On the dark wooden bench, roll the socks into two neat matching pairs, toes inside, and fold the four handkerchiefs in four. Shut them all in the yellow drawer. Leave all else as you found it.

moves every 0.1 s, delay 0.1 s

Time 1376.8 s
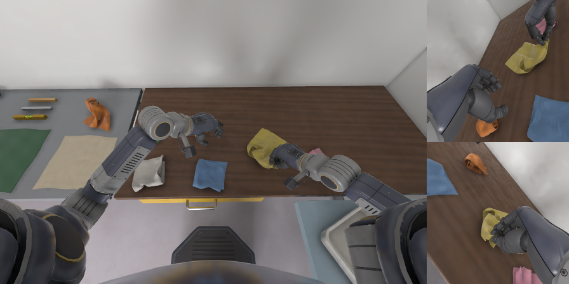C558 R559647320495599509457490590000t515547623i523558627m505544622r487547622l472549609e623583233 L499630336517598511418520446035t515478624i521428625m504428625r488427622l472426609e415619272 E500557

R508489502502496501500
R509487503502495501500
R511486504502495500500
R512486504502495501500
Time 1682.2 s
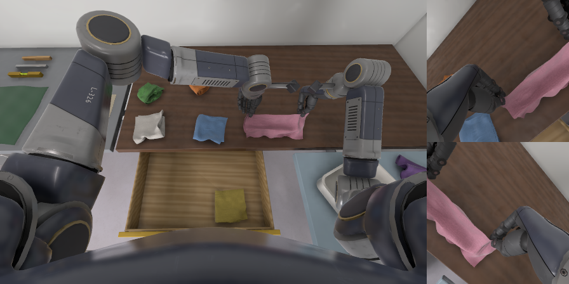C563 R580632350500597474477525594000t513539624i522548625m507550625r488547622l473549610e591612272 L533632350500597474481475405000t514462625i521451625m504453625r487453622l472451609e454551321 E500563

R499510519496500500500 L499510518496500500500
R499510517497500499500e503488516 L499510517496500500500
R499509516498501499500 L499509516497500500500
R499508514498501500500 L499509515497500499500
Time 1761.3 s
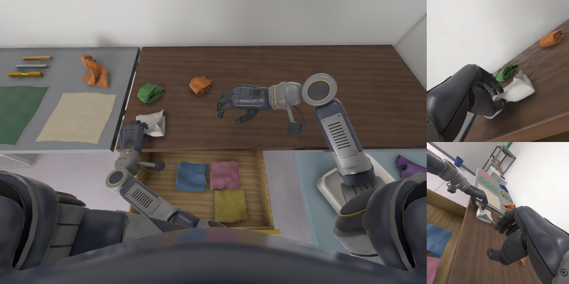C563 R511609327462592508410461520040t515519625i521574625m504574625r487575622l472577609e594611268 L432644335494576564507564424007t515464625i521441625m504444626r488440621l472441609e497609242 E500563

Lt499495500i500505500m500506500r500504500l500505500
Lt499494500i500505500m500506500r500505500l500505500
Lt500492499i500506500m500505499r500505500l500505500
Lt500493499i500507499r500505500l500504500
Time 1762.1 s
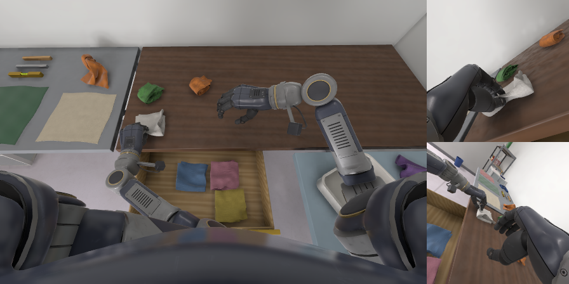C563 R511609327462592508410461520040t515519625i521574625m504574625r487575622l472577609e594611268 L432644335494576564507564424000t515463626i522447626m504450626r487452622l472451609e497609242 E500563

hold
Li499513495
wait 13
L499496500499500500500
L499493501498501500500
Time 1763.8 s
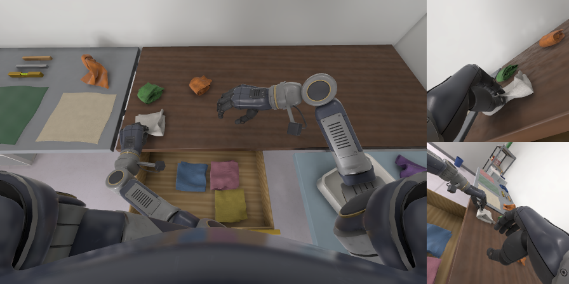C563 R511609327462592508410461520040t515519625i521574625m504574625r487575622l472577609e594611268 L432644335494577564507564424000t515462626i521446627m504450627r488453622l472451609e497609242 E500563

L499492502497502500500
L500491503497502499500
L499489503496502500500
L499488502496502500500
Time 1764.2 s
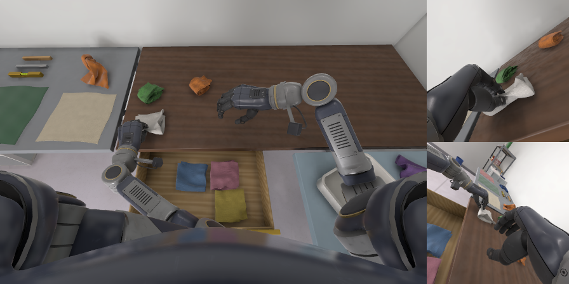C563 R511609327462592508410461520040t515519625i521574625m504574625r487575622l472577609e594611268 L432640337496580561506561421000t515462626i521446626m504450627r488453622l472451609e495610242 E500563

L499486502496503499500e490508500
L499485503495503499500e484513497
L500483504494504500500e480515498
L499481503493505500500e473518499
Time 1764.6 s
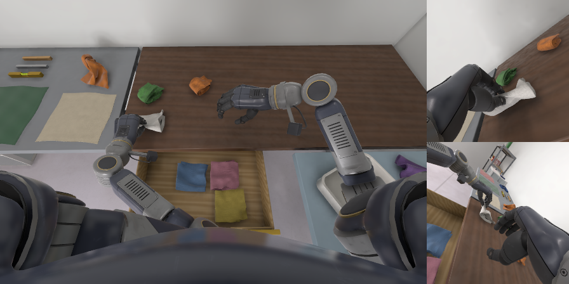C563 R511609327462592508410461520040t515519625i521574625m504574625r487575622l472577609e594611268 L432634338499584554502554416000t515462626i521446626m504450627r488453622l472451609e489615242 E500563

L499479503492506500500e460523499
L500478503491507501500e445527499
L500477503491508501500e428527500
L500476503491508500500e411521502
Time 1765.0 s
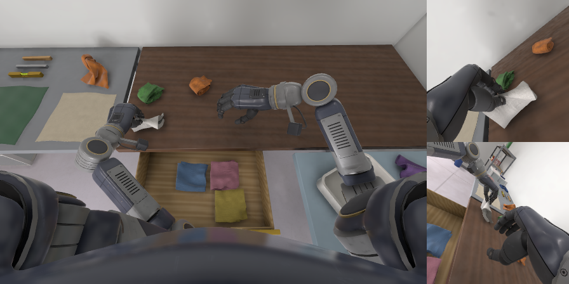C563 R511609327462592508410461520040t515519625i521574625m504574625r487575622l472577609e594611268 L433625339502590543493543410000t515462626i521446626m504450627r488453622l472451609e465626241 E500563

L500479502491507500500
L500483500490507501500
L502485498491509501500
L502486497493510502500
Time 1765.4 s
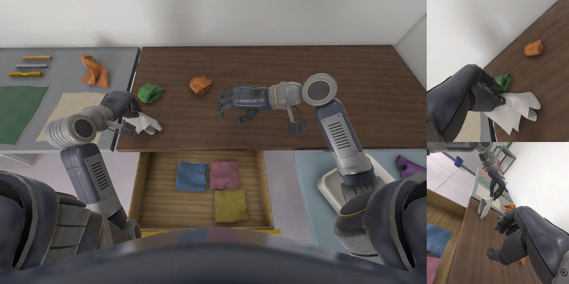C563 R517607326462592509410461522040t515519625i521574625m504574625r487575622l472577609e599610266 L439616341506596528479529407000t515462626i521446626m504450627r488453622l472451609e430625246 E500563

L502487494494511502500e454483514
L503488492494510502500e463483512
L503491491495509501500
L503493490495508501500
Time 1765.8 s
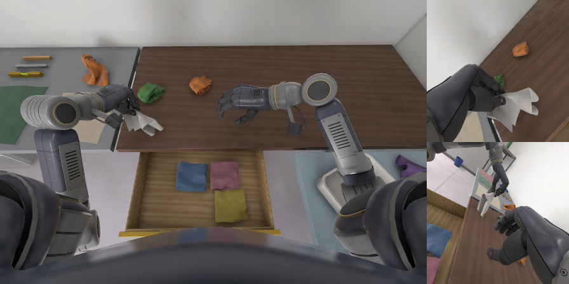C564 R517607326462592509410461522040t515519625i521574625m504574625r487575622l472577609e599610266 L440611338506598518464519409000t515462626i521446627m504450627r488453622l472451609e414618251 E500563

L502494490496507502500
L502495491497506502500
L502496492497505501500
L502496493496505501500
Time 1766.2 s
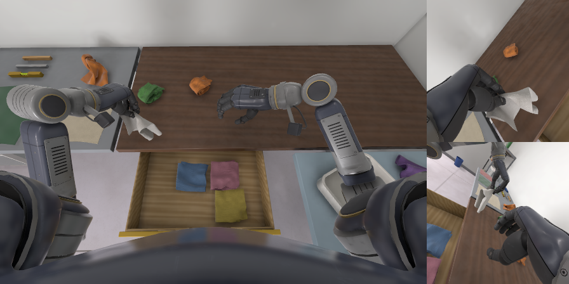C564 R517607326462592509410461522040t515519625i521574625m504574625r487575622l472577609e599610266 L441609334505599511454513412000t515462626i521446627m504450627r488453622l472451609e409615254 E500563

L501497495
hold
hold
hold
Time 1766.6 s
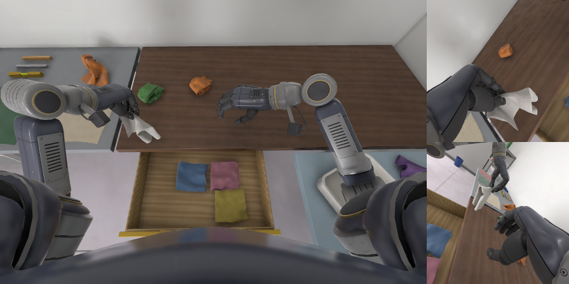C564 R517607326462592509410461522040t515519625i521574625m504574625r487575622l472577609e599610266 L441608332505600508451510413000t515462626i521446627m504450627r488453622l472451609e408614255 E500563

hold
L501500499
L502500500
hold
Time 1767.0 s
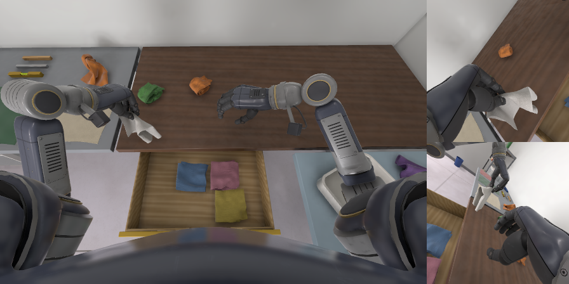C563 R517607326462592509410461522040t515519625i521574625m504574625r487575622l472577609e599610266 L442609332505600508452510413000t515462626i521446627m504450627r488453622l472451609e408614255 E500563

L500499499
hold
hold
hold
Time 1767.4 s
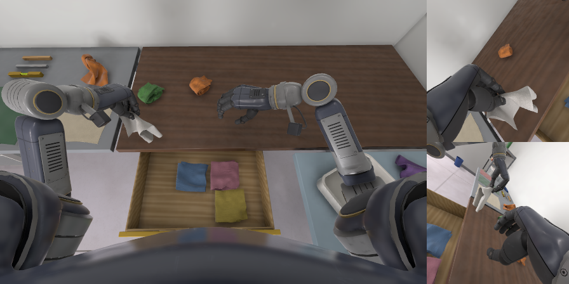C564 R517607326462592509410461522040t515519625i521574625m504574625r487575622l472577609e599610266 L442608332505600508451510413000t515462626i521446627m504450627r488453622l472451609e408614255 E500563

hold
hold
hold
hold
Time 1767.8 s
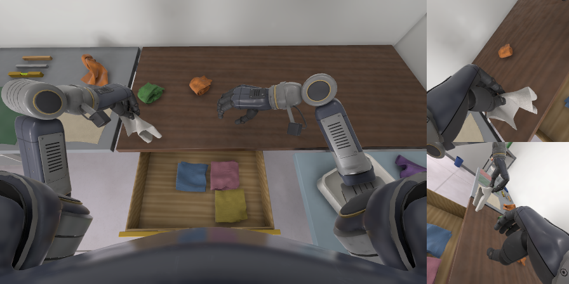C564 R517607326462592509410461522040t515519625i521574625m504574625r487575622l472577609e599610266 L442608332505600508452510413000t515462626i521446627m504450627r488453622l472451609e408614255 E500563

hold
hold
hold
hold
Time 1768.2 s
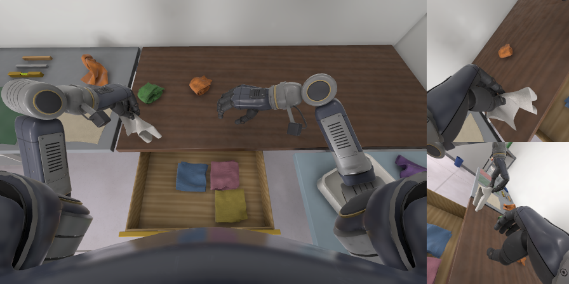C564 R517607326462592509410461522040t515519625i521574625m504574625r487575622l472577609e599610266 L442608332505600508452510413000t515462626i521446627m504450627r488453622l472451609e408614255 E500563

hold
hold
hold
hold
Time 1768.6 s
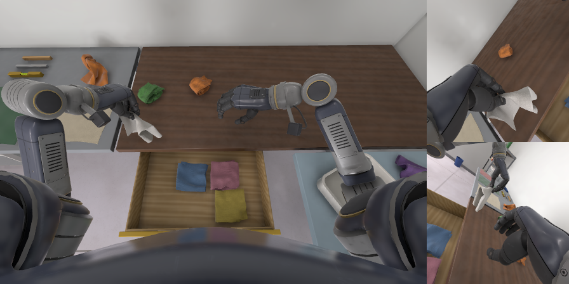C564 R517607326462592509410461522040t515519625i521574625m504574625r487575622l472577609e599610266 L442608332505600508452510413000t515462626i521446627m504450627r488453622l472451609e408614255 E500563

L501499496500502500500
L502499493500505500500
L502500491500506500500
L502500491500506500500
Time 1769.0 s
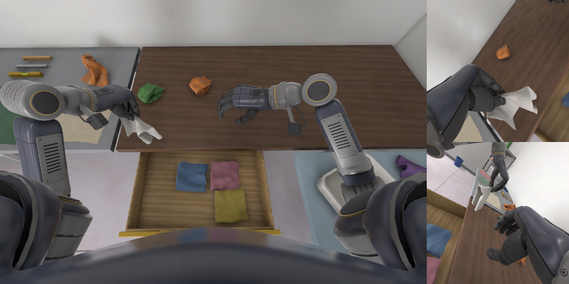C564 R517607326462592509410461522040t515519625i521574625m504574625r487575622l472577609e599610266 L442608330505600508446510416000t515462626i521446627m504450627r488453622l472451609e408614254 E500563

L503499491499506501500
L503499491499507501500
L502500490499508500500
L502500489499508500500
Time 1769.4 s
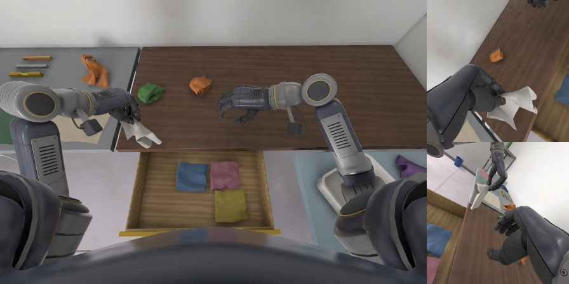C563 R517607326462592509410461522040t515519625i521574625m504574625r487575622l472577609e599610266 L443609326505600506438508422000t515462626i521446627m504450627r488453622l472451609e407614253 E500563

L503499488500508500500
L503499487500509501500
L503499487499511501500
L503500486499512501500
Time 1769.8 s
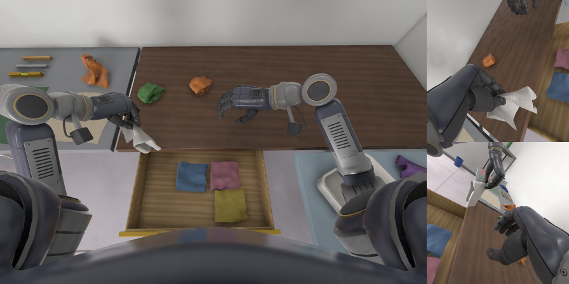C563 R517607326462592509410461522040t515519625i521574625m504574625r487575622l472577609e599610266 L444608321505600505427507432000t515462626i521446627m504450627r488453622l472451609e407614252 E500563

L503500486499512501500e494496497
L503500485499513501500e489492494
L502500484499513501500e486489492
L502500483499514501500e484488492
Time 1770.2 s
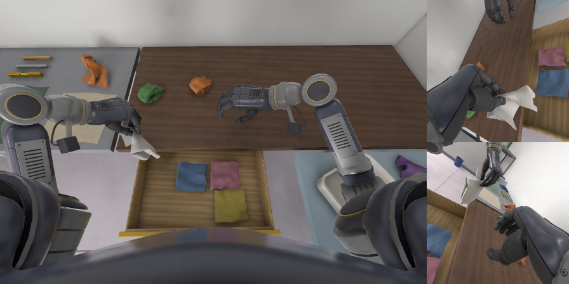C564 R517608326462592509410461522040t515519625i521574625m504574625r487575622l472577609e599610266 L445609315504600503415505447000t515462626i521446627m504450627r488453622l472451609e403611249 E500563

L502502481499515501500e487490490
L502505480499515501500e494495490
L503508480499515501500e499499491
L503510481499516501500e497497490
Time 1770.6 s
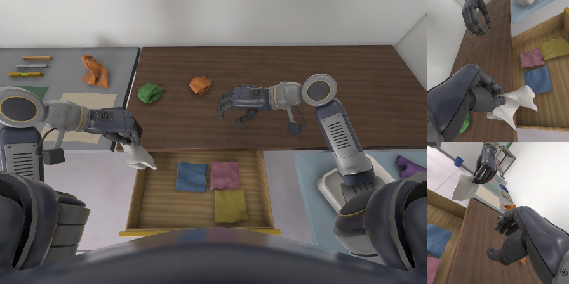C563 R517608326462592509410461522040t515519625i521574625m504574625r487575622l472577609e599610266 L446611306503600501405503468000t515462626i521446627m504450627r488453622l472451609e400608245 E500563

L502511484500516501500e492492490
L501512487500515502500e488488492
L501514491499513501500e489488495
L500515496499510501500e495494498
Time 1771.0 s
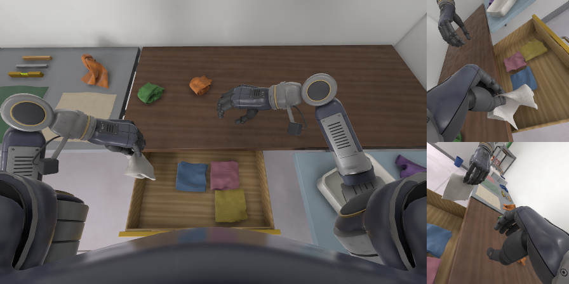C563 R517607327462592509410461522040t515519625i521574625m504574625r487575622l472577609e599610266 L446617301501600500401501490000t515462626i521446627m504450627r488453622l472451609e396604241 E500563

L500518498500507501500e502502497
L501521499500504500500e507507494
L500524499500502500500e509508491
L499524499500502500500
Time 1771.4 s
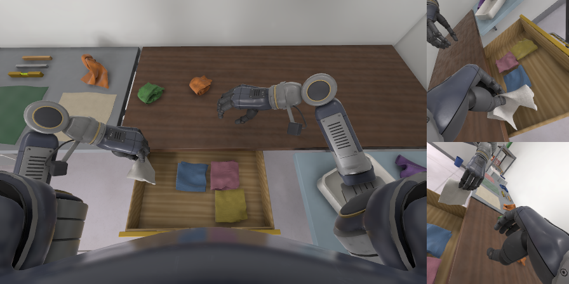C563 R517607326462592509410461522040t515519625i521574625m504574625r487575622l472577609e599610266 L446626301500600500400500497000t515462626i521446627m504450627r488453622l472451609e398606238 E500563

L499523499500502500500
L500522499501502500500
L500520499501502500500
L499517499
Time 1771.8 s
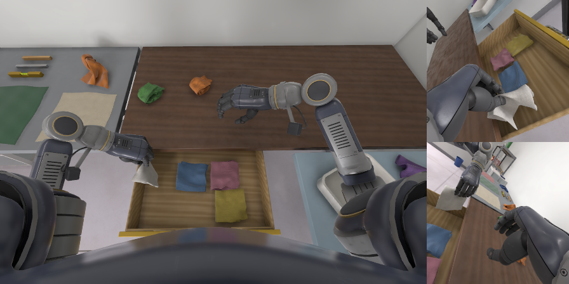C563 R517607327462592509410461522040t515519625i521574625m504574625r487575622l472577609e599610266 L446636301501600500400501501000t515462626i521446627m504450627r488453622l472451609e402609235 E500563

L498515500
L497513500
L497512500
L497511499
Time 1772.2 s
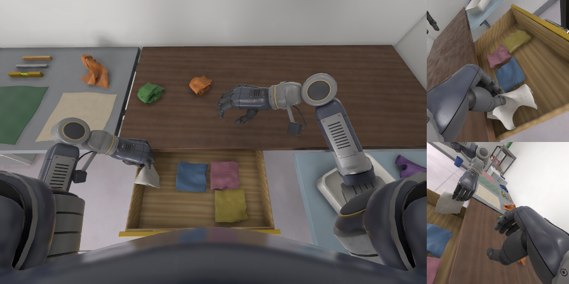C563 R517607327462592509410461522040t515519625i521574625m504574625r487575622l472577609e599610266 L445642301501600500400501501000t515462626i521446627m504450627r488453622l472451609e404610233 E500563

L497510499
L497510500
L497509500
L497508500
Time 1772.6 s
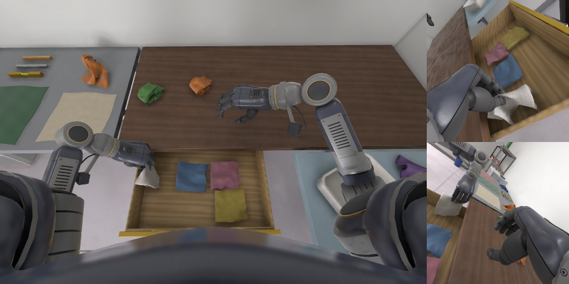C563 R517607327462592509410461522040t515519625i521574625m504574625r487575622l472577609e599610266 L443647301501600500400501501000t515462626i521446627m504450627r488453622l472451609e405610232 E500563

hold
hold
L500499499
hold
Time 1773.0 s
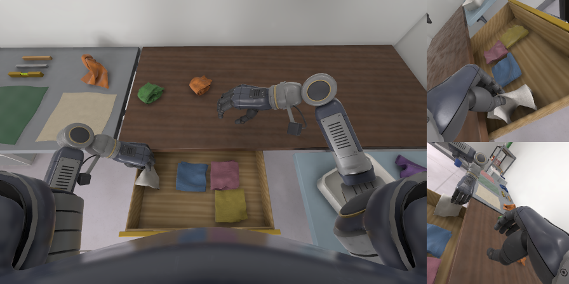C563 R517607327462592509410461522040t515519625i521574625m504574625r487575622l472577609e599610266 L443648302501600500400501501000t515462626i521446627m504450627r488453622l472451609e405610232 E500563

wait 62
L501502499
L501505500500501501500
L502506500
L502506499500500501500
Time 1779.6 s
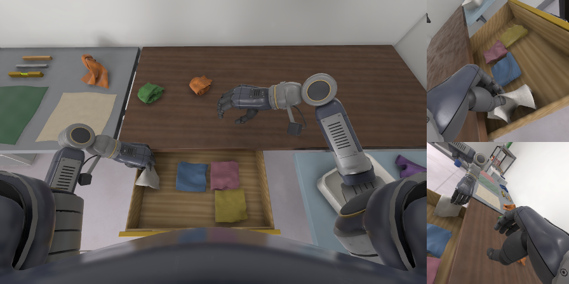C563 R517607327462592509410461522040t515519625i521574625m504574625r487575622l472577609e599610266 L443650302500600500400500502000t515462626i521446627m504450627r488453622l472451609e405611232 E500563

L503506499500500502500e497498501
L504506499e493495502
L505506499500500502500e492494503
L507506500500500503500e493495504
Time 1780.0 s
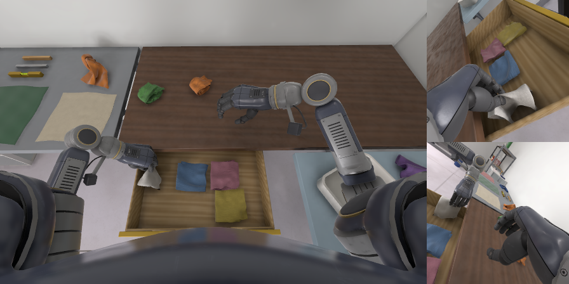C563 R517607327462592509410461522040t515519625i521574625m504574625r487575622l472577609e599610266 L444652302498600500400498502000t515462626i521446627m504450627r488453622l472451609e403609232 E500563

L509506500500500504500e493495505
L510506499500500505500e493495506
L512507499500500505500e490494509
L513508499500500505500e488492512
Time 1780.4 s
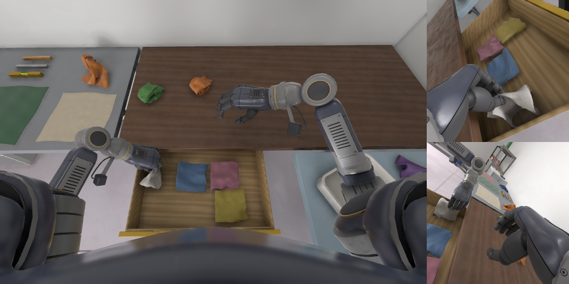C563 R517608327462592509410461522040t515519625i521574625m504574625r487575622l472577609e599610266 L448656302491600500400491502000t515462626i521446627m504450627r488453622l472451609e399607236 E500563

L513508499500500506500e488491514
L513509499501500506500e494496513
L512510499501500506500
L513510499500500506500
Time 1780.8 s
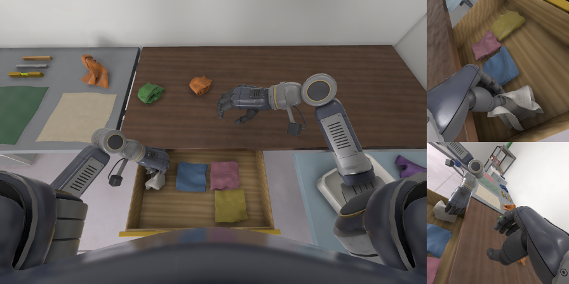C563 R517608327462592509410461522040t515519625i521574625m504574625r487575622l472577609e599610266 L453660301482598500402482501000t515462626i521446627m504450627r488453622l472451609e397605241 E500563

L513509500500500506500
L513510499500500506500
L512510499500500506500
L511509499500500506500
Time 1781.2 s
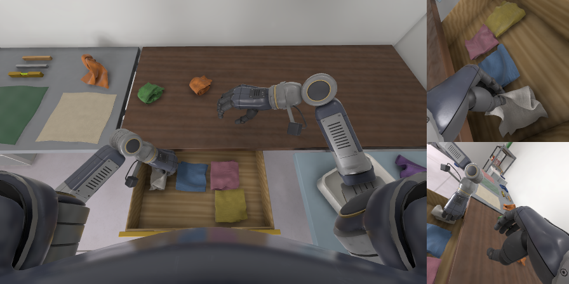C563 R517607327462592509410461522040t515519625i521574625m504574625r487575622l472577609e599610266 L459664301473596500404473502000t515462626i521446627m504450627r488453622l472451609e399608247 E500563

L510509499500500507500
L510508499501500506500
L509507499501500505500
L508507499500500505500
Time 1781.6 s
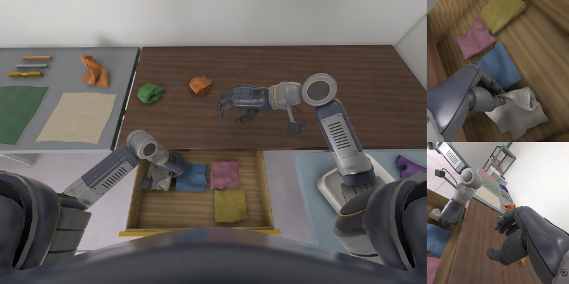C563 R517607327462592509410461522040t515519625i521574625m504574625r487575622l472577609e599610266 L463668301464593500407464501000t515462626i521446627m504450627r488453622l472451609e403611252 E500563

L507506499500500505500
L507505500500500504500
L506505500500500503500
L505505499500500503500
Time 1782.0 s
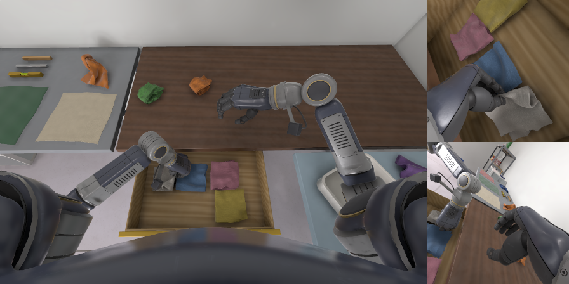C563 R517607326462592509410461522040t515519625i521574625m504574625r487575622l472577609e599610266 L466671301458591500409458501000t515462626i521446627m504450627r488453622l472451609e406613255 E500563

L504504499500500503500
L504503499500500503500
hold
L501500499
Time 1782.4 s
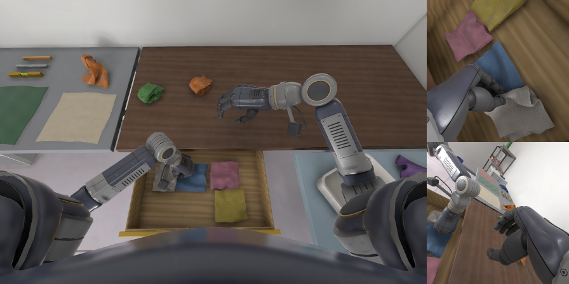C563 R517607326462592509410461522040t515519625i521574625m504574625r487575622l472577609e599610266 L467672301454589499411454501000t515462626i521446627m504450627r488453622l472451609e408614257 E500563

hold
hold
L500499499501500499500
L500498500501500497500
L499496500501501496500
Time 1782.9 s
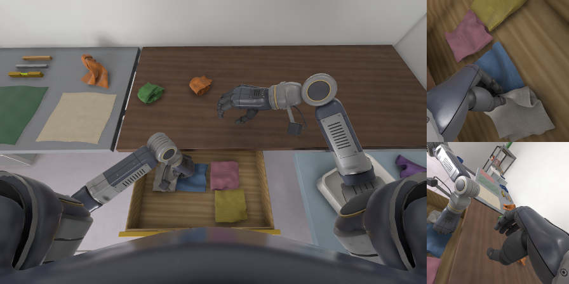C564 R517607326462592509410461522040t515519625i521574625m504574625r487575622l472577609e599610266 L467672301455589500411455501000t515462626i521446627m504450627r488453622l472451609e408614256 E500563

L499495499501501495500
L499496499500500496500
L500497499500500497500
hold
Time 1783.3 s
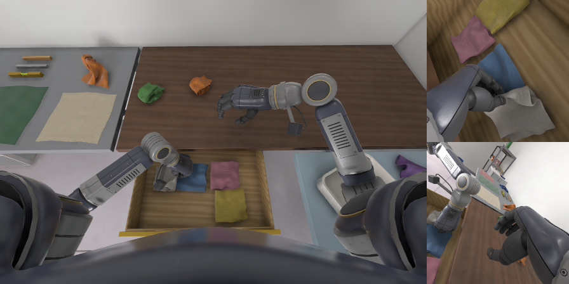C563 R517607326462592509410461522040t515519625i521574625m504574625r487575622l472577609e599610266 L467671301461592501408461501000t515462626i521446627m504450627r488453622l472451609e406613254 E500563

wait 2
Lt501480493i499510496m501505497r500498501l499498500
Lt500496497i500498499m500493499r500492501l498490501
L500499499500499499500t500513499i500485500m500483500r499480502l499479501
Lt500520499i499481499m500480500r500480500l501478500
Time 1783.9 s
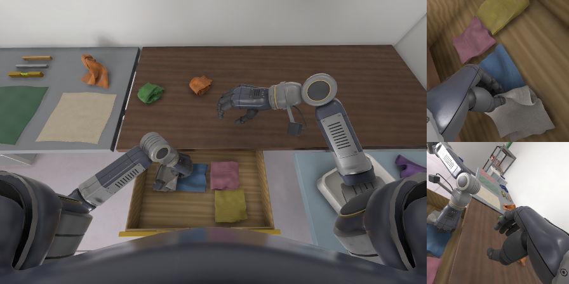C563 R517607326462592509410461522040t515519625i521574625m504574625r487575622l472577609e599610266 L467671301462592501408462501005t515462624i522442626m504442626r487444623l471440610e405613254 E500563

Lt500520500i499483499m500487499l501485499
L500498500t500510500i500492499m500491499r501492498l501492499
L500498500500500499500r500493499
hold
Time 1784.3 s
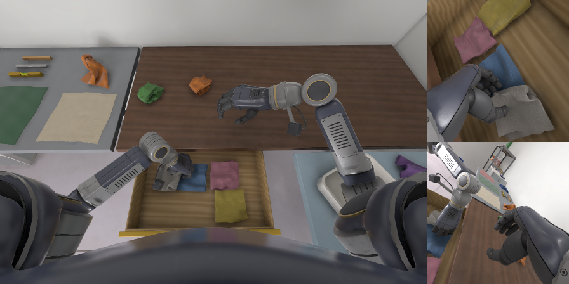C563 R517607327462592509410461522040t515519625i521574625m504574625r487575622l472577609e599610266 L468670302463593501407463501040t515481625i521426625m504426625r488428621l472424609e405612254 E500563

L500499499500500499500l500499500
L500498499500500499500
L500498499500500499500
hold
